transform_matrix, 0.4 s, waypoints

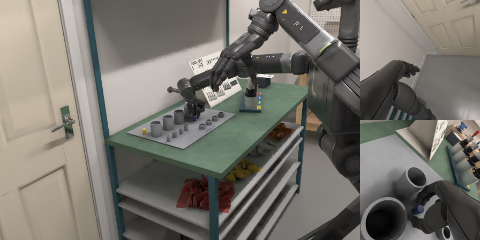R 541 -477 29, 0 0 -100, -46 -89 0, 30, tips 15 24 124, 24 69 125, 6 70 125, -10 40 66, -21 39 60. L 407 291 422, 0 0 -100, -97 -25 0, 96, tips 15 12 123, 21 -106 124, 4 -106 125, -13 -107 122, -28 -104 102. Base. Camera 497 1171 668, 7 -93 -37, -100 -5 -5
right matrix: 0.886 -0.464 0.001 0.541 -0.464 -0.886 0.002 -0.477 0.000 -0.002 -1.000 0.029; gripper: 0.030; thumb: 0.015 0.024 0.124; index: 0.024 0.069 0.125; middle: 0.006 0.070 0.125; ring: -0.010 0.040 0.066; little: -0.021 0.039 0.060
left matrix: 0.247 -0.969 0.001 0.407 -0.969 -0.247 0.002 0.291 -0.002 -0.001 -1.000 0.422; gripper: 0.096; thumb: 0.015 0.012 0.123; index: 0.021 -0.106 0.124; middle: 0.004 -0.106 0.125; ring: -0.013 -0.107 0.122; little: -0.028 -0.104 0.102
base: 0.000 0.000 0.000

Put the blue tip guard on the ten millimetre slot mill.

right matrix: 0.886 -0.463 -0.003 0.542 -0.463 -0.886 -0.005 -0.476 -0.001 0.006 -1.000 0.030; gripper: 0.018; thumb: 0.015 0.030 0.124; index: 0.024 0.062 0.125; middle: 0.006 0.062 0.125
